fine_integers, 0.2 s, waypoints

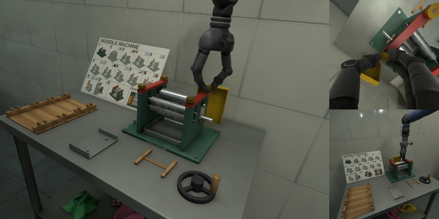R 719 -630 999, 0 1 -100, -19 98 1, 13, tips 0 -19 176, 15 17 178, -15 15 178. Camera 60 -482 1193, 91 -1 -42, 3 -100 8
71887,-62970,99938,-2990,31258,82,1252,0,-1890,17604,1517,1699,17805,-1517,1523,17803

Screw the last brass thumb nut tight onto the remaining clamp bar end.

71739,-63027,100040,3539,31195,75,8,0,-1008,17272,1517,865,17517,-1517,849,17549
